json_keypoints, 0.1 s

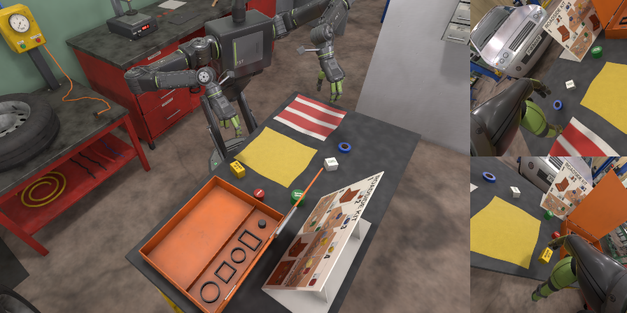R 399 -272 168, -1 0 -100, 99 16 -1, 96, tips 15 -12 123, 23 106 124, 6 106 125, -10 40 66, -21 39 60. L 527 105 258, -1 0 -100, -100 5 1, 71, tips 15 -3 124, 24 -90 126, 6 -90 125, -10 -40 66, -21 -39 59. Base. Camera 1203 -647 932, -62 30 -73, 49 87 -5
{"right": {"points": [399.9, -272.4, 287.9, 341.7, -281.4, 168.3, 456.2, -262.8, 167.4], "thumb": [15.1, -12.3, 123.0], "index": [23.2, 105.5, 124.3], "middle": [6.1, 106.3, 125.3], "ring": [-9.7, 40.2, 66.2], "little": [-20.9, 39.2, 59.6]}, "left": {"points": [528.5, 105.4, 377.6, 481.7, 107.7, 258.1, 572.9, 103.2, 257.1], "thumb": [15.3, -3.4, 124.3], "index": [23.8, -89.8, 125.5], "middle": [6.0, -89.8, 125.3], "ring": [-10.0, -40.4, 65.8], "little": [-21.3, -39.2, 59.4]}, "base": [0.0, 0.0, 0.000]}

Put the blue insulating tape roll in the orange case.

{"right": {"points": [399.9, -272.7, 287.7, 341.5, -281.7, 168.2, 456.0, -263.1, 167.2], "thumb": [14.9, -12.0, 123.1], "index": [23.1, 105.7, 124.2], "middle": [6.2, 106.3, 125.3], "ring": [-9.8, 40.3, 66.5], "little": [-20.7, 39.3, 59.7]}, "left": {"points": [550.4, 127.7, 334.5, 504.1, 129.9, 214.7, 595.6, 124.7, 214.3], "thumb": [15.2, -3.4, 124.3], "index": [24.1, -89.7, 125.5], "middle": [6.0, -89.6, 125.3], "ring": [-10.1, -40.6, 66.4], "little": [-21.0, -39.3, 59.5]}}
